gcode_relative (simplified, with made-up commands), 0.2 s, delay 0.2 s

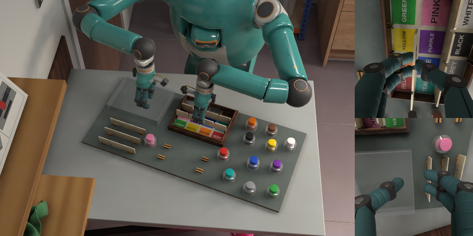R 488 -43 147, 7 1 -100, 99 7 8, 29, tips 0 -24 145, 12 22 146, -12 22 146. L 423 133 63, 11 -3 -99, -99 -6 -10, 0, tips 0 8 145, 12 -6 146, -12 -6 146. Base. Camera 1479 630 1577, -53 -30 -79, -45 89 -3

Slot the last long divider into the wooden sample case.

T1 G91 G1 X0.0 Y0.0 Z0.0 A0.0 B0.0 C0.0 S29.5
T2 G91 G1 X0.3 Y-0.3 Z-4.1 A1.0 B-0.1 C0.0 S0.0
